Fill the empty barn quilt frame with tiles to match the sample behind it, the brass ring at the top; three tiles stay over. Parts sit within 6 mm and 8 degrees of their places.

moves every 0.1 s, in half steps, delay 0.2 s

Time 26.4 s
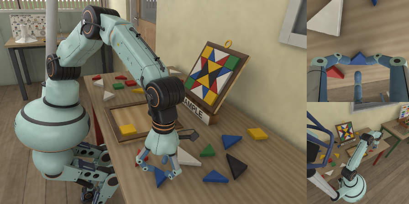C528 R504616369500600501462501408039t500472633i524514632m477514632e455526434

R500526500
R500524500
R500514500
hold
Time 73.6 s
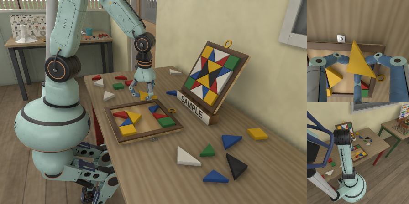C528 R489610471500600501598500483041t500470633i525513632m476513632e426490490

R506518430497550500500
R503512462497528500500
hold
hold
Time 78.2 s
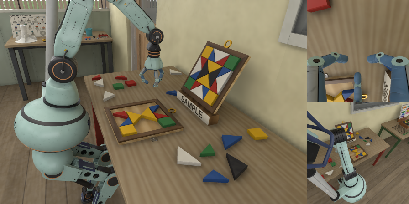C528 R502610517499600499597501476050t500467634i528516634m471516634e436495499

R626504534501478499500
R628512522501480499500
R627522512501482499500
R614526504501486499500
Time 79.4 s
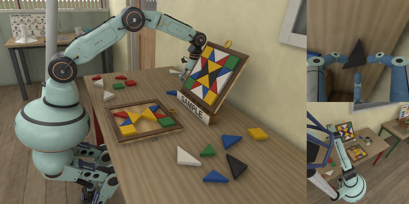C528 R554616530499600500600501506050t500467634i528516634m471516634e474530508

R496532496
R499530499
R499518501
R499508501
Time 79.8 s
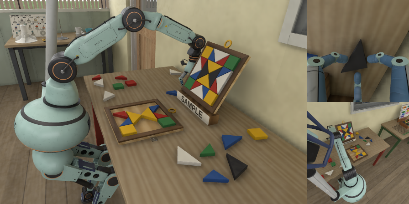C528 R553619530500600500600500507050t500467634i528516634m471516634e474530508

hold
hold
Rt500505499i496498499m504498499
hold
Rm504498499
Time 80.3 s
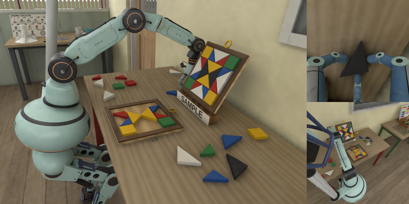C528 R553622530500600500600500507050t500467634i528516634m471516634e475531508

Rt500497501m501499499
Rt500499500i496497498m504498498
Rt500503499i492496496m507496497
Rt500506498i491495495m509495496
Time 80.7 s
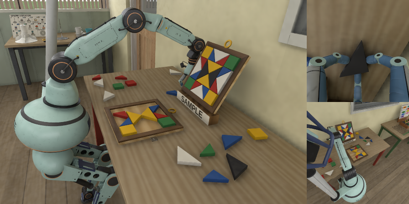C528 R553622530500600500600500507044t500470633i526515634m474515633e475531508

hold
hold
R501472499
R497446500t500505498i493496497
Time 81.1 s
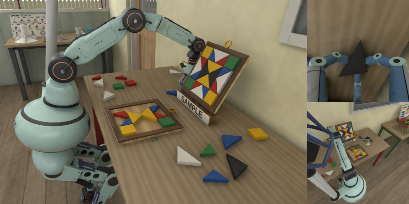C528 R553622530500600500600500507040t500469633i523513632m476514632e475531508

R475452499500492500500
R445472496500482500500
R414476492500472500500
R393474486500464500500
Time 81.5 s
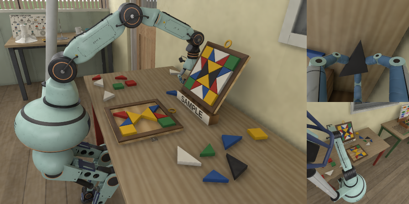C528 R549614529500600500599500511040t500469633i523513632m476514632e471526507

R382482480500458500500
R381492473499454501500
R383496463500452503500
R386498455500448503500
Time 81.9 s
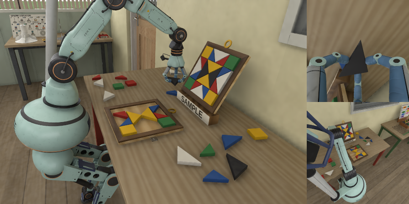C528 R526610526502600501592498539040t500469633i523513632m476514632e455508504

R391500440499444501500
R400500429499442501500i494496497m506495497
R412498415497442503500
R425500403497440503500
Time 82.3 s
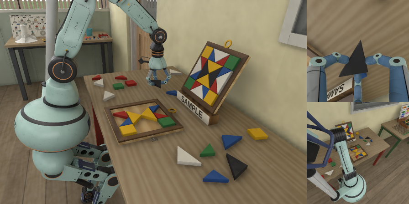C528 R502610514501600501570498572040t500469633i523513632m476514632e437495498

R441500394499440501500
R456500386499442501500
R472500380496444501500
R485500376496446501500
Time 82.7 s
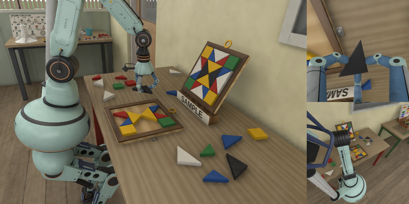C528 R488610496501600502536498593040t500469633i523513632m476513632e423490493

R496502374497450500500
R506504373497452500500
R516510375496454501500
R520516382496460501500
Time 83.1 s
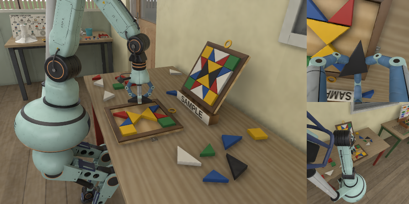C528 R484610466501600502492498600040t500469633i523513632m476513632e423489490

R519516402497468500500
R516512429497478500500
R510506461497488500500
R505502487
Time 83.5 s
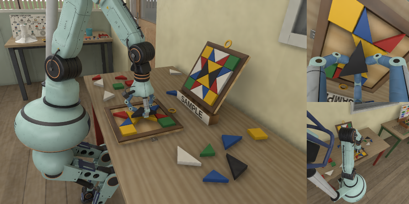C528 R487613444500600502465498594040t500469633i523513632m476513632e434493482

hold
Rt500506497i495495497
R501502499
R503506497
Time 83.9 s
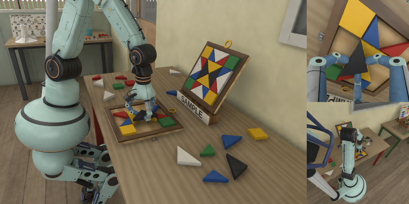C528 R488614441500600501462499592040t500469633i523513632m476513632e436494479

R503510497500498500500
R503514497
R500516500m505494496
R497510503
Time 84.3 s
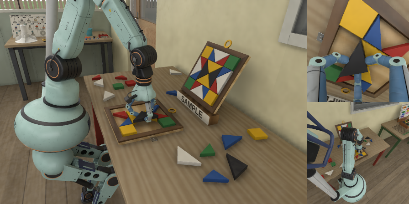C528 R489615440500600501461499592040t500469633i523513632m476514632e437495478

R497504506
R498500504
hold
hold
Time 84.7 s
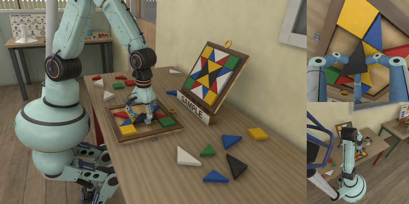C528 R488617441500600501461499592040t500469633i523513632m476513632e438495478

Rt500505498i496497498m504496498
Rt500502499i499499499m501499499
Rt500499501i501500500m499500500
Rt500498502i502501500m498501500
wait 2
Ri503502501m498501501
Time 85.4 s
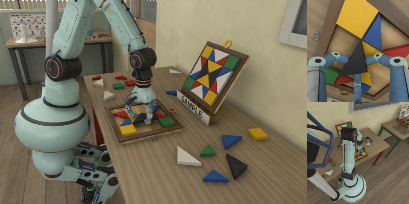C528 R488617441500600501461499592043t500467634i524514632m475514632e438495478

Rt500501498m498502501
Ri503502501
Rt500500499m499501501
hold
R500498500i502501501
R500482500499500501500
R503466506
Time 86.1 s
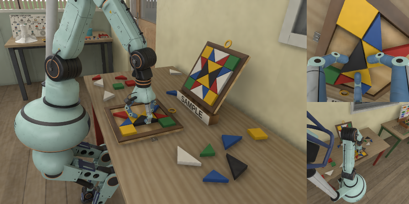C528 R488617441500600501461499592048t500467633i528516633m472516633e438495478

R510470529i499500500
R517484557500502500500i499500500
R527492589
R536494614500502500500
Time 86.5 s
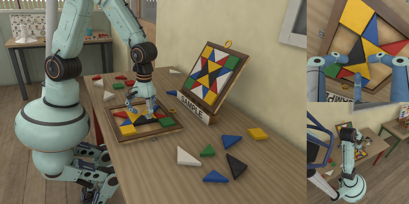C528 R489612442500600500461500592049t500467634i529516634m472516633e435494481

R539496624
R539498624501502499500
R539500626503504500500
R539502626503504500500
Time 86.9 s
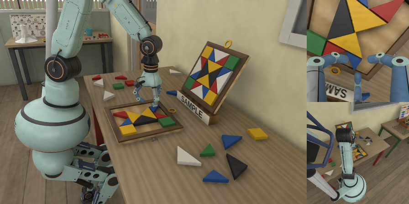C528 R496610466500600499463501593049t500467634i528516634m472516633e433493488

R539502626
R539500626504502499500
R539502626504504499500
R539502626
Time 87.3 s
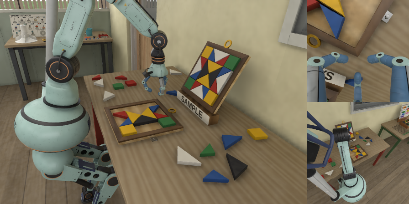C528 R505610494499600498465501594049t500467634i528516634m472516633e437495493

R541502628501502499500
R539502626503504500500
R541502625
R542502627503502500500
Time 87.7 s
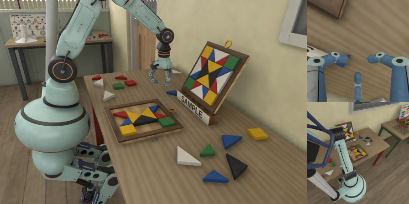C528 R513610521500600499467501594049t500467634i528516634m472516633e444500501

R539502626501502499500
R539502626501504499500
R539502624
R539504624503502500500
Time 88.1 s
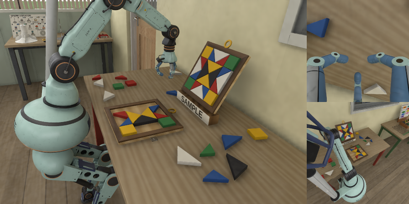C528 R521610549499600499469501595049t500467634i528516634m472516633e453509513

R541512625
R538520619501502499500
R529526595
R521526568501502499500
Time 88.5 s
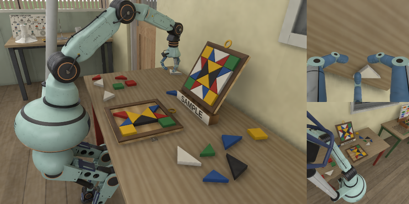C528 R530611576499600499471500596049t500467634i528516634m472516633e463527528

R512518535
hold
hold
hold
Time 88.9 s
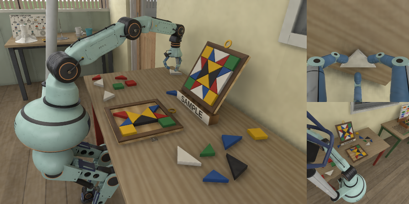C528 R534616592499600499472501596049t500467634i528516634m472516633e467545538

R501516501501500499500
R501530501
R501530501501500499500
R500524500
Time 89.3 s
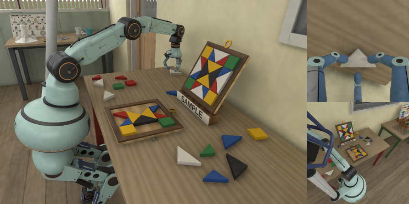C528 R535617592500600500472500596049t500467634i528516634m472516633e467545538

R500514500
hold
hold
hold
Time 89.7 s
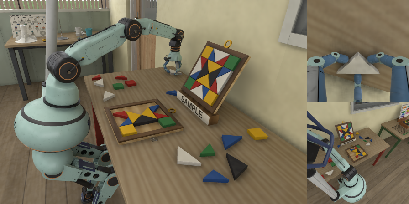C528 R535622592500600500472500596049t500467634i528516634m472516633e468546538

Rt500505499i496498499m504498499
hold
hold
Rt500497500
Rt500499500i495497498m505497498
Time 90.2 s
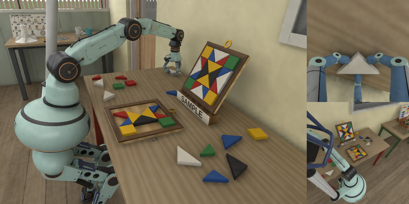C528 R535622592501600500472500596043t500471633i526515633m474515633e468546538

Rt500503499i492495496m508496496
Rt500506498i491495495m509495495
Rm508496496
hold
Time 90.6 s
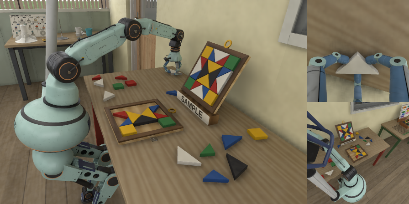C528 R535622592501600500472500596041t500470633i524513632m475514632e468546538

hold
R500470500
R499446496500502503500
R488450475500516503500
R478466452500532500500
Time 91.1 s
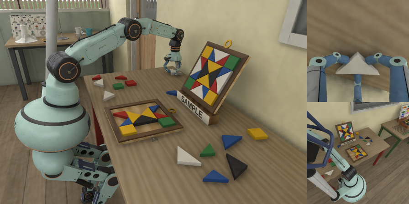C528 R535620592501600500472500596041t500470633i524513632m476514632e467545538

R464472422500552500500
R451476396499568501500
R447486386499576501500
R446494381500578503500
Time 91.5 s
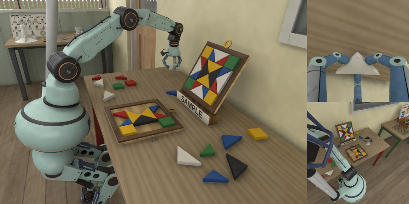C528 R530611582500600501496499600041t500470633i524513632m476514632e463529530

R446498384500578503500i492497497
R447498386499578501500
R446500384499578501500
R446500384499576501500
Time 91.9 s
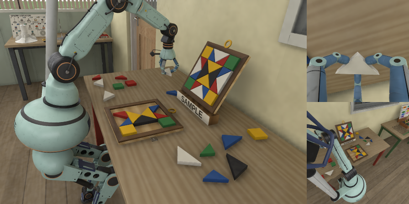C528 R518610556500600501552499585041t500470633i524513632m476514632e452509515

R446500384499576501500
R446498384500578503500
R446498384500578503500
R449500384497578503500
